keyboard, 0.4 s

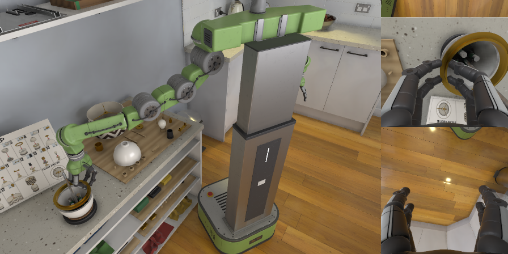R 667 928 1520, 0 100 0, -94 0 34, 126, tips 18 -74 147, 18 74 147, -18 74 147, -18 -74 147. L -468 852 735, -4 100 -4, -60 -6 -80, 8, tips 19 12 146, 18 -12 146, -18 -11 146, -18 12 146. Base. Camera 1734, -2 61 79, 100 3 0

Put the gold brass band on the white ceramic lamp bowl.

L> d1 f13 k1 j1 x8
